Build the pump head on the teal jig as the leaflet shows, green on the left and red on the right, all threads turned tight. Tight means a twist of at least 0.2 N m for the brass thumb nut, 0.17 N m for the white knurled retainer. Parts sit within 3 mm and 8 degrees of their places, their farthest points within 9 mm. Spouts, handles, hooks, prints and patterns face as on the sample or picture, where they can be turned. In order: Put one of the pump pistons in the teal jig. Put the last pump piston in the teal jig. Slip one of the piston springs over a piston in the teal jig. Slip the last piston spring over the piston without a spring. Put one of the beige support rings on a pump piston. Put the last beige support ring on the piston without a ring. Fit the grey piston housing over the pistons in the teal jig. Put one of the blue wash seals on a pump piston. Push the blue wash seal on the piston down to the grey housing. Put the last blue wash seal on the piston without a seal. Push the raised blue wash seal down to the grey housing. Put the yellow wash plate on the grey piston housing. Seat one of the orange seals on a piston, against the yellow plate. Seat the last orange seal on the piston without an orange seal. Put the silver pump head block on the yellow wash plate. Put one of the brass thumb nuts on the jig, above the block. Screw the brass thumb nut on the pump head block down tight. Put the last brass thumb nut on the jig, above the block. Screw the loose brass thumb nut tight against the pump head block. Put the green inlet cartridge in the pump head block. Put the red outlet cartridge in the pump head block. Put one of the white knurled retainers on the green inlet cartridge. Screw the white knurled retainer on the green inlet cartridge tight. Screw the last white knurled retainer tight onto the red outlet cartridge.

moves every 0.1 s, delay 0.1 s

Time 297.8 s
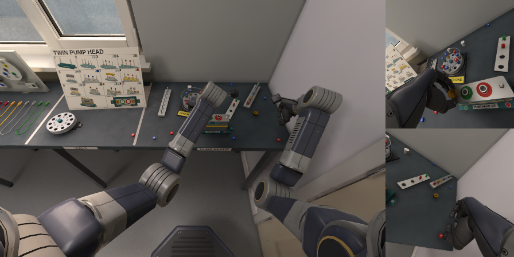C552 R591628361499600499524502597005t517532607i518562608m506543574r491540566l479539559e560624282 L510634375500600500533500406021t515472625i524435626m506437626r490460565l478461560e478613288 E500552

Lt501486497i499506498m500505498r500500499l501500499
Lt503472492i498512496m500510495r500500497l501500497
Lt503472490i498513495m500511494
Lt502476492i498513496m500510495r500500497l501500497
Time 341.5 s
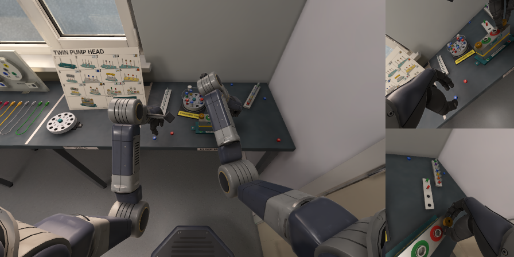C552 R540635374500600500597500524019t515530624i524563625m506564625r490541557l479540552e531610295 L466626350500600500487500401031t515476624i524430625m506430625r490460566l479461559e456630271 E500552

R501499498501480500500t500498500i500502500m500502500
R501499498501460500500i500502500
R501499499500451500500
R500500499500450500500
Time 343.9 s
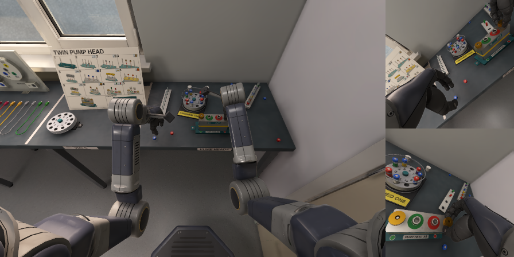C552 R540635374499600500558500581018t515530624i524563625m506564625r490540560l479539554e538620286 L466626350500600500487500401031t515476624i524430625m506430625r490460566l479461559e456630271 E500552

R501499499500551500500
R501498499500547500500
R501498499500529499500r499501498l500501499
hold
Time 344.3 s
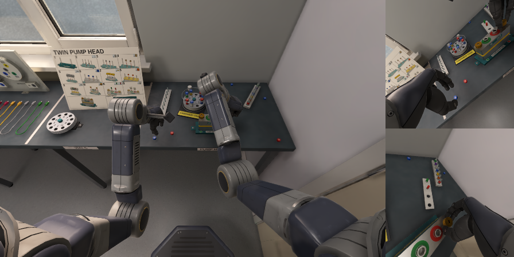C552 R540635374499600500595501530018t516530624i524563625m506564625r491541558l479540552e531611294 L466626350500600500487500401031t515476624i524430625m506430625r490460566l479461559e456630271 E500552

R501498498501502500500
hold
hold
R501499499500499500500t500508498i499496499m500496499r500501499
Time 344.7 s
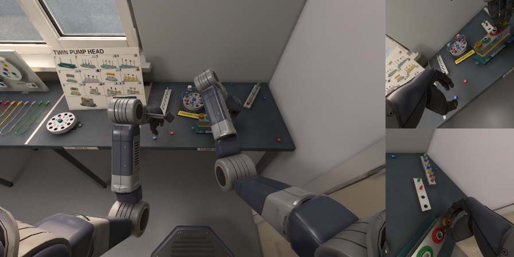C552 R540635374500600500598500521018t516530624i524563625m506563625r490542556l478541551e530609295 L466626350500600500487500401031t515476624i524430625m506430625r490460566l479461559e456630271 E500552

R501499499500496500500t500503500i500499500m500499500r500501500
R501499499500479500500t500499500i500501500m500501500r500499500
R501499499500460500500t500498500i500502500m500502500r500499500
R500499498500451500500
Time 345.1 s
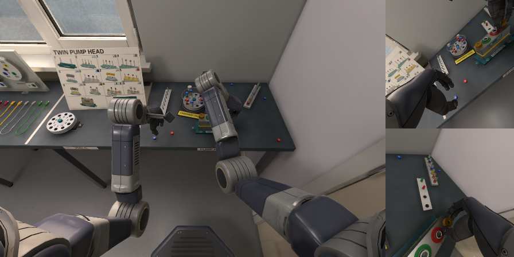C552 R540635374500600500594500534020t516529625i524564625m506564625r490542556l478541551e532612293 L466626350500600500487500401031t515476624i524430625m506430625r490460566l479461559e456630271 E500552

R500500498500450500500
R500500499500450500500
R500500499500450500500
R500499499500450500500
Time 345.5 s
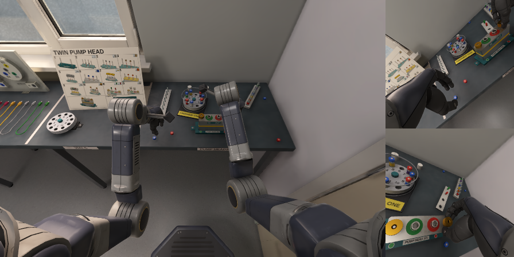C552 R540635374500600500547500588023t516527624i524566625m506566625r490542556l478541551e540622284 L466626350500600500487500401031t515476624i524430625m506430625r490460566l479461559e456630271 E500552

R501499499500450501500
R501499499500450501500
R500499499500449500500
R500500499500449500500r500500501l500500501
